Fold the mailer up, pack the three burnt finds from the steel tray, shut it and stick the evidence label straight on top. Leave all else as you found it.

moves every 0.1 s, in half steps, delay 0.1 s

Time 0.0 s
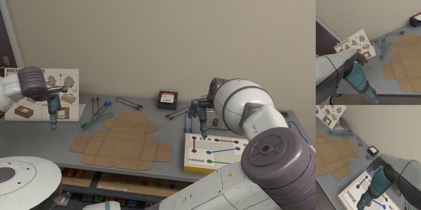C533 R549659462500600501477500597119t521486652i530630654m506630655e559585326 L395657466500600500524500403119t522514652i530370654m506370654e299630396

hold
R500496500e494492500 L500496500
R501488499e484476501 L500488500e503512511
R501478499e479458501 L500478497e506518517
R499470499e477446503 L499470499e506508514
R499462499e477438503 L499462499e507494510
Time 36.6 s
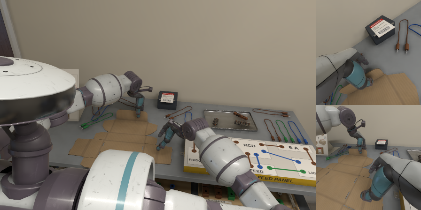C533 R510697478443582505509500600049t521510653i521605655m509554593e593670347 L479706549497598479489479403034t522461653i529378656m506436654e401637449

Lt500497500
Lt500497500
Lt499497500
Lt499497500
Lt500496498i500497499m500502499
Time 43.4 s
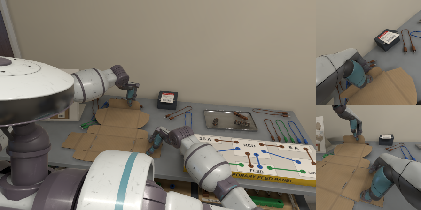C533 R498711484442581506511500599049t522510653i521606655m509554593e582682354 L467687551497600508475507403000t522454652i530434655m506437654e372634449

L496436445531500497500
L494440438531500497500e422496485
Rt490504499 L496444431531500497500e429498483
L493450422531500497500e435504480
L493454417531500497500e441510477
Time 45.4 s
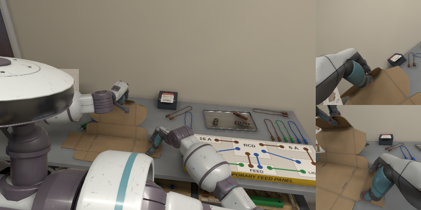C533 R498711484442581507512500599049t522510653i521605655m509554593e582682354 L463665521502585552476551418000t522454652i529434655m506437654e344636441

Rt491504500 L517548622458500503500e568474531
R503526500 L511538576473502501500
L506514531
hold
Rt494503500i499501500 L501502501500500500500
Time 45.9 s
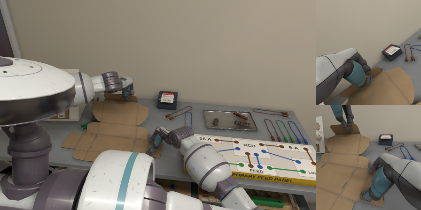C533 R499711484442581507512500599049t523510654i522605655m509554593e582682354 L465671537501594534475534409000t522454652i529434655m506437654e353633445

R500524500t498506500i500496500m500500498
Rt499508499i500493499m500499496
R500526500i500492499 Lt501491497i500505498m500502499
Rt497510499i499491499m500500496 Lt500498500i500501500m500501500
R499524499t497506500i499494500m500500496 L500504503t500501500i500499500m500499500
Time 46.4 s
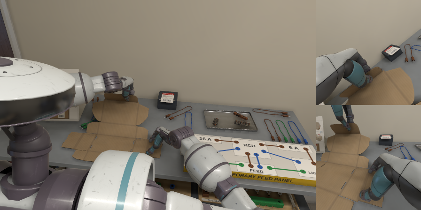C533 R499712485443582507511499599046t525512653i523604655m509553589e582682354 L465671536501594535475534409000t522454653i529433655m506436655e353633445

Rt496504500i498496500m500500496
R499526499t496502500i498498500m500500496 Lt500501500i500499500m500499500
Ri498499500m500501498 Li500499500m500499500
Rt496501500m500501500 Lt500504500i500496500m500496500
Rt496500500i498500500m500501503 Lt500508500i500490500m500489500
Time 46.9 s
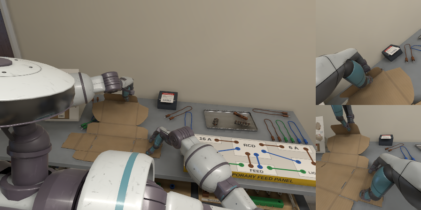C533 R499712485443582507511499599046t526512653i523604655m509554584e582682354 L465671536501594535475534409003t522456653i529432655m506434655e353633445

R497526500m500500504 Lt500511500i500488500m500487500
Rm500500504 Lt500507500m500489500
Ri498501500 Li500496500
Rt496500500m500500502 Lt500499500
Rm500500502
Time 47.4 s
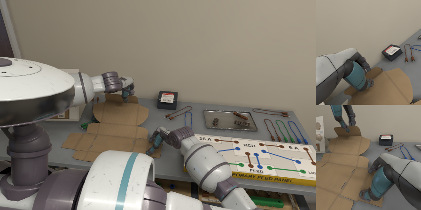C533 R499712485443582507511499599047t526512653i523603655m509554589e582682354 L465671536501594535475534409026t522466653i530419655m506419654e353633445

L500500503
L501494501
L501484496
Rm500500501 L501474493
L500466494
L504466507494496500500
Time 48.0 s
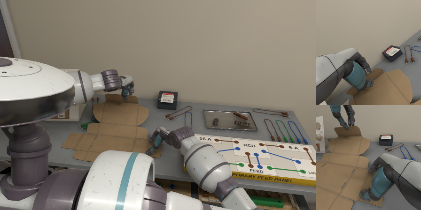C533 R499712485443582507511499599047t526512653i523603655m509554591e582682354 L465667535501594535475534409026t522465653i530419655m506419654e353632445

Rt496499500 L511472534486490497500e537472514
L520484565477486494500e564470521
L521500589470486496500e589472524
L521518600467488499500e608480523
R497528500 L517532593470492499500e610484517
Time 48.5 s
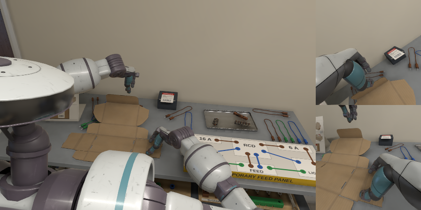C533 R499712485443582507511499599047t526512653i523604655m509554591e582682354 L468661545501598520484520403026t522465653i530419655m506419654e365625450

L514552576473496501500
L509566562476498504500
L506596542476500504500
L504616527477500503500
L501622513480500503500
